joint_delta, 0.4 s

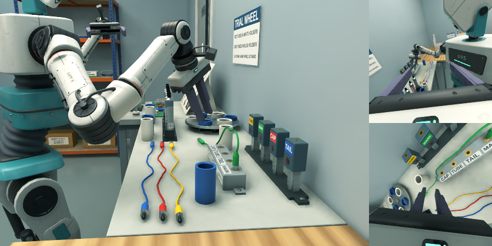R joints -18 56 50 123 -107 101 92, 371 -486 134, 47 5 -88, -88 -7 -48, 30. L joints 62 30 -23 100 -47 90 -40, 349 46 395, -41 -88 -22, -90 43 -5, 128. Torso joints 389. Camera -242 -1059 306, 66 71 -23, 73 -68 0

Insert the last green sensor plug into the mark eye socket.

R596627326398601457688500
